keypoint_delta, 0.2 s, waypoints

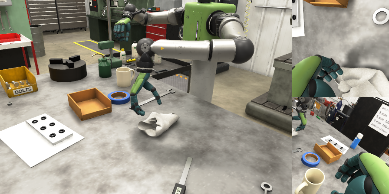R -120 263 1321, 4 93 -37, -45 -32 -84, 25, tips 15 27 124, 21 66 125, 4 67 126, -13 67 121, -28 70 110. L 20 411 771, 54 81 -24, 84 -53 12, 60, tips 15 -10 125, 21 -85 126, 4 -85 126, -13 -85 121, -28 -89 109. Camera 1398, 0 43 90, 100 -1 0

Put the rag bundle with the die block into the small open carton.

R500500500499498496503501503t500500500m500500501r500500500l500500500 L511479493511506506451525523t500517500i500484500m500484500r500484500l500490496
